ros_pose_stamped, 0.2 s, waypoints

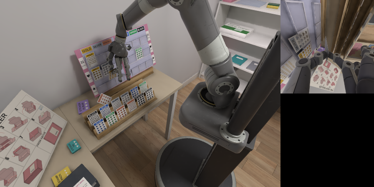R 624 93 1000, 15 34 -93, -98 18 -9, 0, tips 0 -12 175, 30 109 169, 0 8 178, -30 105 171. Base. Camera 7 639 1558, 44 -58 -68, -81 -59 -3
pose: {position: {x: 0.6238, y: 0.0932, z: 1.0003}, orientation: {x: -0.634, y: 0.749, z: 0.086, w: 0.171}}
gripper: {position: 0.0000}
thumb: {thumb_x: 0.0000, thumb_y: -0.0120, thumb_z: 0.1754}
index: {index_x: 0.0303, index_y: 0.1093, index_z: 0.1690}
middle: {middle_x: 0.0000, middle_y: 0.0077, middle_z: 0.1782}
ring: {ring_x: -0.0303, ring_y: 0.1048, ring_z: 0.1709}
base: {forward: 0.0000, left: 0.0000, turn_left: 0.000}

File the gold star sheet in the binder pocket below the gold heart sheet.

pose: {position: {x: 0.6544, y: 0.1281, z: 0.9932}, orientation: {x: -0.639, y: 0.744, z: 0.081, w: 0.177}}
gripper: {position: 0.0004}
thumb: {thumb_x: 0.0000, thumb_y: -0.0080, thumb_z: 0.1739}
index: {index_x: 0.0303, index_y: 0.1087, index_z: 0.1694}
middle: {middle_x: 0.0000, middle_y: 0.0010, middle_z: 0.1752}
ring: {ring_x: -0.0303, ring_y: 0.1049, ring_z: 0.1708}
base: {forward: 0.0001, left: 0.0000, turn_left: -0.001}
